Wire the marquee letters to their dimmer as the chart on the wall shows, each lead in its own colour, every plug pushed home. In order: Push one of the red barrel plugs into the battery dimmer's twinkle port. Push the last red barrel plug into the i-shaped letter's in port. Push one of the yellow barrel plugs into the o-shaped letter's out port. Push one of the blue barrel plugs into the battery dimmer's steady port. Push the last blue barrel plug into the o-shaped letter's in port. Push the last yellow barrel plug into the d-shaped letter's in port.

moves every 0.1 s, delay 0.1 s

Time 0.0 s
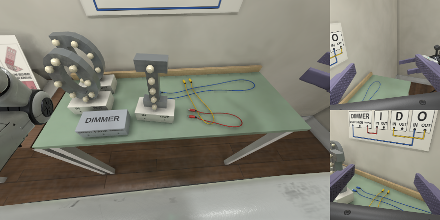C553 R584539312441507581581508558128e602602233 L504496299590508544544490411128e417556295 E495553

hold
E504490
E513466
E522440
E527427
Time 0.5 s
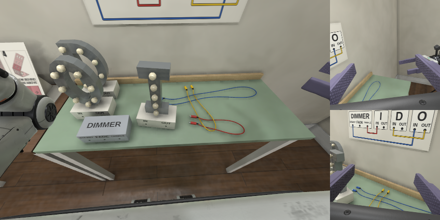C549 R587541308444507582583508556128e602603229 L506497298591508541542490410128e419558296 E497549

E523437
hold
hold
hold
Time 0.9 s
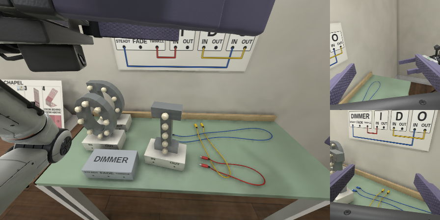C534 R593545298451507587587508548128e602608217 L512501295594508533533490406128e425562301 E502535

hold
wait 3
R500498500 L500498500
R500493500e500493500 L500493500e500493500
R500486500e499485500 L500486500e500486500
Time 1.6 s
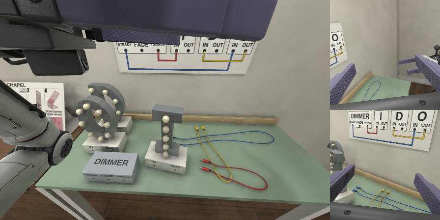C534 R594545298452507587588508548128e602607217 L513501295594508532533490406128e426561301 E502534

R500479500e501479500 L500479500e500479500
R500474500e505476501 L500474500e501474502
R500475500e504477501 L500475500e501474501
R500480500e500480500 L500480500e500479500
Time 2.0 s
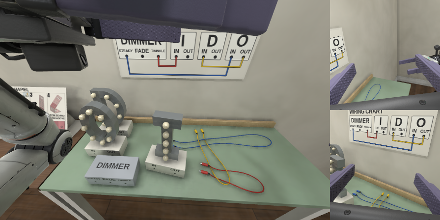C534 R594543298452507587587508548128e603606217 L513500295594508532533490406128e426559302 E502534

R500481500e499481500 L500481500e499481500
R500481500e499481500 L500481500e500481500
R500481500e499480500 L500480500e500481500
R500482500e497481499 L500482500e500482499
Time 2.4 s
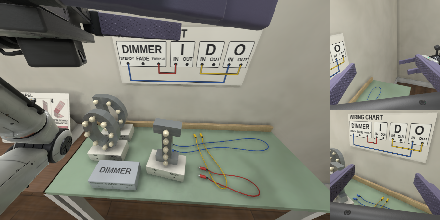C534 R594543298452507587588508548128e603607217 L513500295594508532533490406128e426560302 E502534

R500487500e493484498 L500487500e499488498
R500494500
L500499500
R500500500
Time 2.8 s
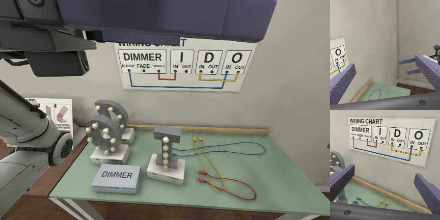C534 R594546298452507587588508548128e601608217 L513502295594508532533490406128e426563301 E502534

hold
hold
B499500500
B490500500
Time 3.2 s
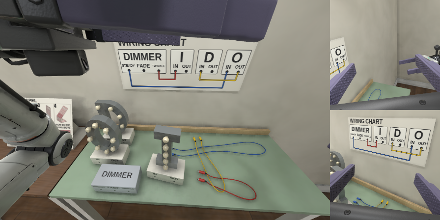C534 R594545298452507587588508548128e602608217 L513502295594508532533490406128e426562301 E502534

B476500500
B466500500
B467500500
B479500500
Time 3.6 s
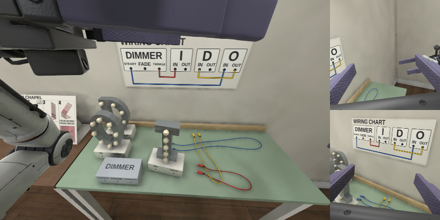C534 R594545298452507587587508548128e602608219 L513501295594507532533490406128e426562304 E502534

hold
hold
hold
hold
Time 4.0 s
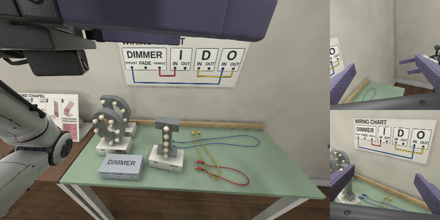C534 R594545298452507587588508548128e602608216 L513502295594508532533490406128e426562301 E502534

hold
hold
hold
hold
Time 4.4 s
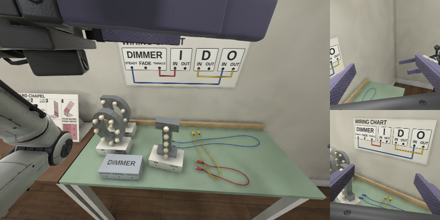C534 R594545298452507587588508548128e602608217 L513502295594508532533490406128e426562301 E502534

L493512503499501503483
L485526508499503506500
L478537511498505508500
L475543513498505510500
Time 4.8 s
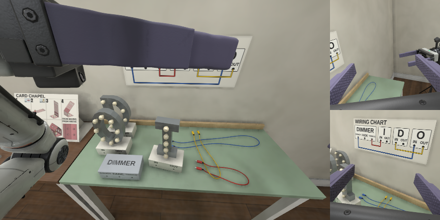C534 R594545298452507587587508548128e602608217 L508509298595513529531491405128e422567299 E502534

L474546513498505512500e480527480
L473546513498505512500e483524480
L473546513498505512500e482521480
L473547514498505512500e483517480
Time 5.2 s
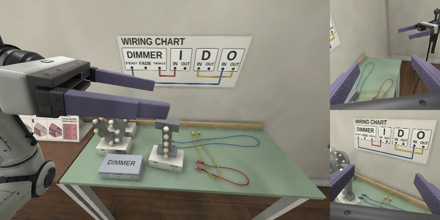C534 R594545298452507587587508548128e602608217 L496529303593530521524493403111e413580290 E502534

L474546514498505512500
L474546513499505512500e476508478
L473547513499505512500e471503477
L473547514499505512500e475501479
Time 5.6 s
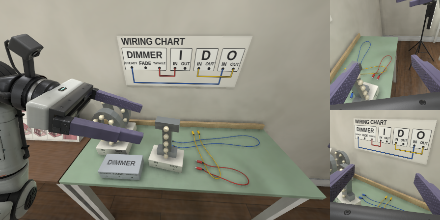C534 R594545298452507587587508548128e602608217 L485550309588546513517494402111e404587280 E502534

L473546514499505512500e474496480
L473546513500504512500e478495483
L473546513500504512500e479494484
L473546513500505512500e480490486
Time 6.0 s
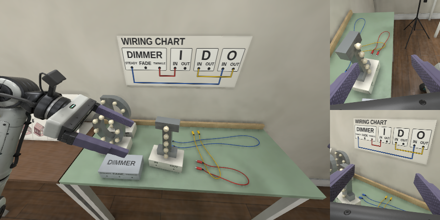C534 R594545298452507587587508548128e602608217 L473570315579561506510496401111e393587271 E502534

L473546514501505512500
L473546514501504512500
L474546513501504512500e491494494
L474546513501504512500e489491495
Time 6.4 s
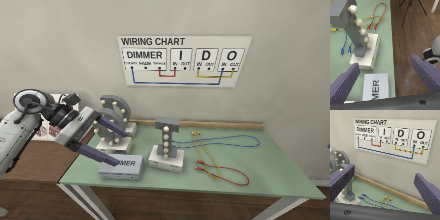C534 R594545298452507587588508548128e601608217 L461591321568573501503498400111e387584266 E502534

L475547514501504512500
L478548516501504511500
L486548517501503510500
L495547517502502508500
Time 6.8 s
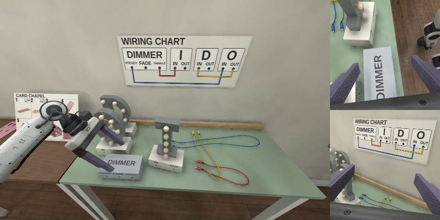C534 R594545298452507587588508548128e602608217 L450615329553585497496499400111e386583266 E502534

L504537515
L509525511
L507513506
L503504502500500501500
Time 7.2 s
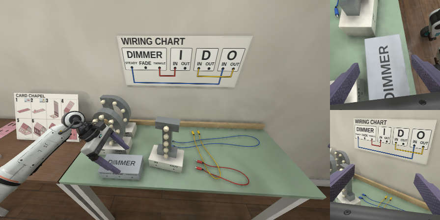C534 R594545298452507587588508548128e602608217 L452626333550586497495500400111e390586267 E502534

hold
hold
L504508499
L509517498
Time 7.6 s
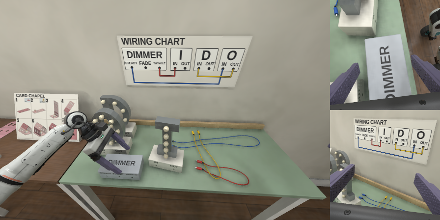C534 R594545298452507587588508548128e602608217 L454628333550587497495500400111e391587268 E502534

L512522498
L513523498
L512521499
L509517500
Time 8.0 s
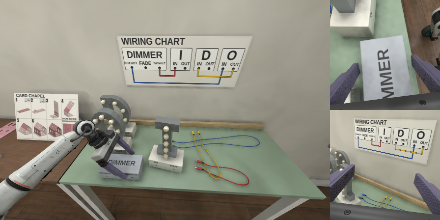C534 R594545298452507587588508548128e602608217 L459638333550587497495500400111e394591267 E502534

L505509500
L502502500
hold
hold
L500500500500499500460
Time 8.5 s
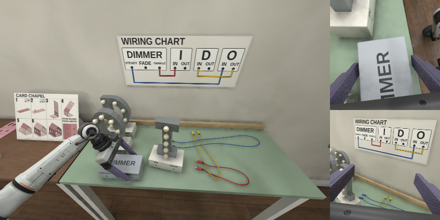C534 R594545298452507587588508548128e602608217 L460640333550587497495500400111e395592267 E502534

L500500500500500500460
L500500500500500500460
L500500500500500500460
L500500499500500500490
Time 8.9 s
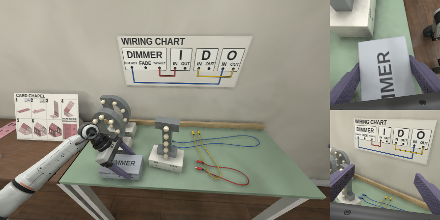C534 R594545298452507587588508548128e602608217 L460640333550587497495500400095e395592267 E502534

L500500499500500500490
L500500499500500500490
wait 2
L502500497500497500500
L505500495500495500500
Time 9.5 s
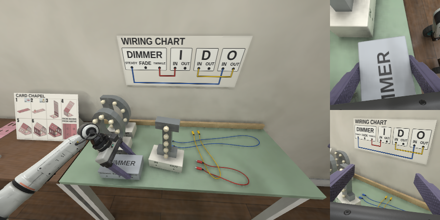C534 R594545298452507587588508548128e602608217 L460640333550587498495500400095e395592267 E502534

L509500493500492500500e499507489
L512500491500491500500
L514500490500490499500
L512500492500490499500
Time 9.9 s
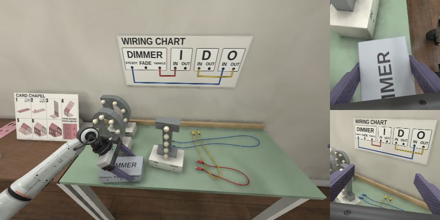C534 R594545298452507587588508548128e602608217 L463640330550587503506500400095e394593264 E502534

L510500493500492500500
L509500495500495499500
L507500496501497499500
hold
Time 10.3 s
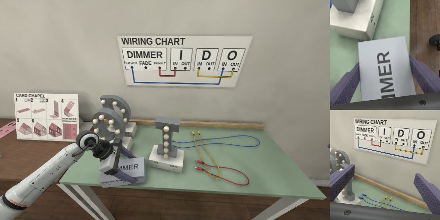C534 R594545298452507587588508548128e602608217 L465640328549587507514500401095e393595260 E502534

hold
hold
L500500500500500500500
hold
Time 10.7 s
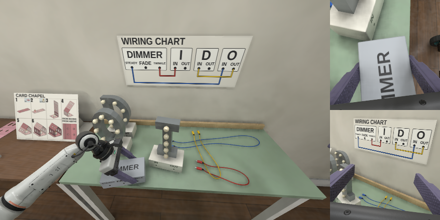C534 R594545298452507587588508548128e602608217 L465640328549587508515500401095e393595260 E502534

hold
hold
L500500500
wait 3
R500502501499500500460 L500500500500500500516
R503513504496502498460
R506526508493505496460
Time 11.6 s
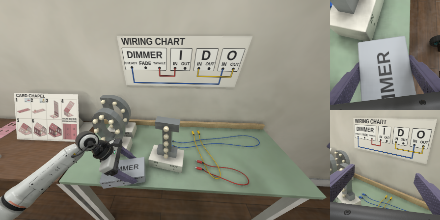C534 R594548298453510588588508547125e602608216 L465640328549587508515500401095e393595260 E502534

R508538511490507494460
R510545513487509493460 L499498500
R510548514486510493460 L495488499500499500500
R510549514486509493464 L490476497500497500500
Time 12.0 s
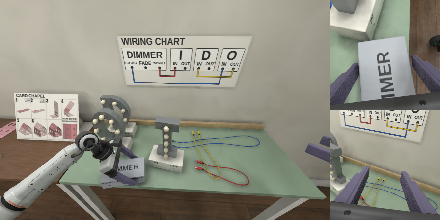C534 R598566304466530589594506534048e598609210 L464638328549587508516500401111e392594260 E502534

R511549514485509494500 L484467496500493499500
R511548514485510495500 L479463496501489498500
R510547514485510495500 L478465497501485498500
R510547514484510496500 L479469499500483497500
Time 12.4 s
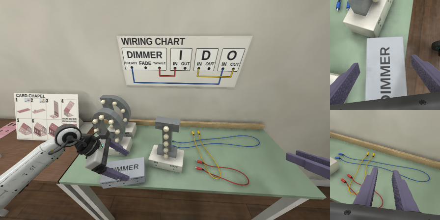C534 R602585310479549585598505521031e598608206 L457625326549586515528501404111e386589257 E502534

R511548514484510497500e507498507 L479471501500482497500e485489484
R511547514485510497500 L478471501501482498500e486489484
R509544512485510497500 L478471501501483498500
R506541510484510498500 L478472501501483497500
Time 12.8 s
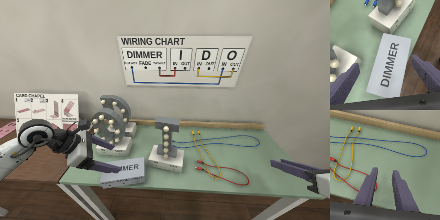C534 R606606316494568573600503506031e600607208 L447611327546584530554501416111e378584249 E502534

R503537509484510499500 L477472501502482498500
R499531507484509500500 L477472501502482498500
R494524503484509501500 L478472502502482498500
R490518501485509501500e516489528 L478472502502482498500e494491493
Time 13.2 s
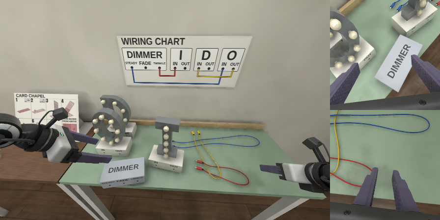C534 R607621320504584554600502491031e605606218 L437599327539581544575500434111e372577243 E502534

R488515499485509502500e522481527 L477472501502482499500e495492495
R489515499484509502500e521480528 L477472501502483499500
R492518501486507503500e514484526 L477472502502483499500
R496519503489506503500e508489519 L477472502502482499500
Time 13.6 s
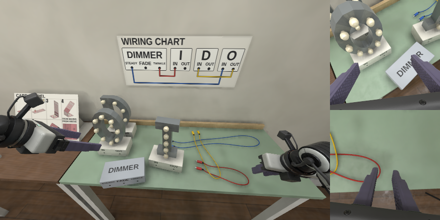C534 R602630320508595530597500476031e614598234 L426585328525578557591500459111e369572240 E502534

R499512502e503495510 L477471502502482499500
R500503501499501501500e501499502 L478472501502482500500
R499500500500500500500 L477472501502482500500
R500500500 L477472501503482500500
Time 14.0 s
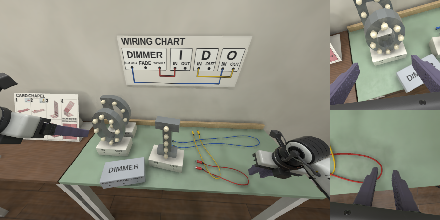C534 R602633320507597525596500472031e615596236 L417573328511576564599500483111e367566241 E502534

L480476501503484500500
L485480501502488500500
L491488501501493500500
hold
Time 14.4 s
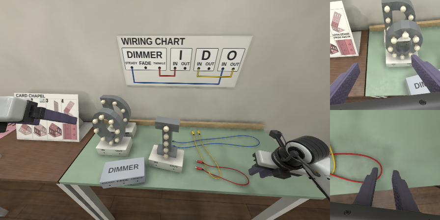C534 R602633320507597525596500473031e615596236 L409563329496574567600500505111e364553240 E502534

hold
hold
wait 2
R499508501497500501500e503496503
R497516501495499502500e506492506
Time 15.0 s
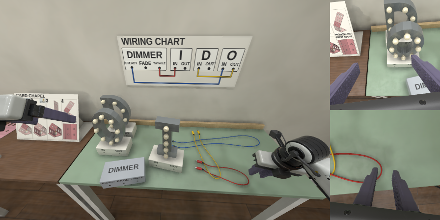C534 R601634320507597524596500473031e616595237 L409563329496574567600500505111e364553240 E502534

R497521502494499502500e507491507
R497523502494499502500e505493508
R498521502e501498505
R500518502499500501500
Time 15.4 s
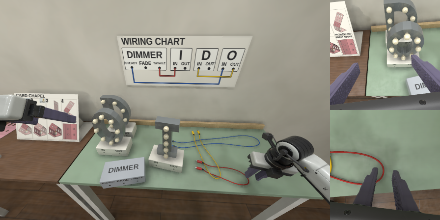C534 R600642321505599516596500474031e618593240 L409563329496574567600500505111e364553240 E502534

R500514501
R500509501
R500505501
hold
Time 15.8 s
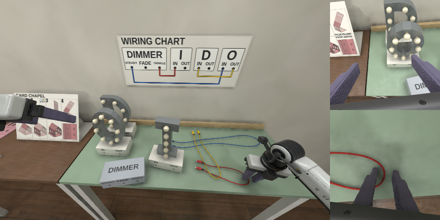C534 R600648322504599515596500474031e617594240 L409563329496574567600500505111e364552240 E502534

hold
R500502500500500500469
hold
hold
hold
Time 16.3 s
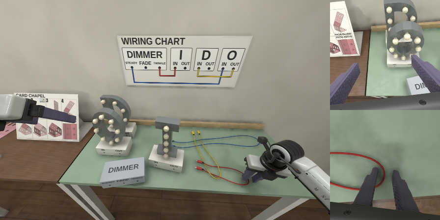C534 R601648322504599515596500474015e617594240 L409563329496574567600500505111e364552240 E502534

hold
hold
hold
hold
